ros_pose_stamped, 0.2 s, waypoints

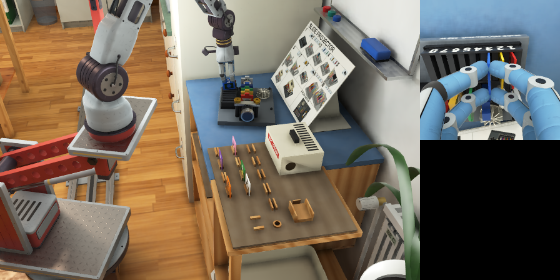R 630 391 104, 11 4 -99, -10 99 3, 0, tips 19 -8 146, 18 6 147, -18 7 147, -18 -8 146. Base. Camera 821 -1080 924, -14 78 -61, 99 17 -1
pose: {position: {x: 0.6297, y: 0.3912, z: 0.1038}, orientation: {x: -0.048, y: 0.997, z: 0.017, w: 0.055}}
gripper: {position: 0.0000}
thumb: {thumb_x: 0.0187, thumb_y: -0.0084, thumb_z: 0.1461}
index: {index_x: 0.0184, index_y: 0.0065, index_z: 0.1467}
middle: {middle_x: -0.0184, middle_y: 0.0069, middle_z: 0.1466}
ring: {ring_x: -0.0184, ring_y: -0.0078, ring_z: 0.1462}
base: {forward: 0.0000, left: 0.0000, turn_left: 0.000}

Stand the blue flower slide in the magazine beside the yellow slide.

pose: {position: {x: 0.6346, y: 0.3922, z: 0.1007}, orientation: {x: -0.047, y: 0.999, z: 0.014, w: 0.012}}
gripper: {position: 0.0003}
thumb: {thumb_x: 0.0187, thumb_y: -0.0037, thumb_z: 0.1440}
index: {index_x: 0.0184, index_y: -0.0025, index_z: 0.1427}
middle: {middle_x: -0.0184, middle_y: -0.0012, middle_z: 0.1434}
ring: {ring_x: -0.0184, ring_y: 0.0004, ring_z: 0.1423}
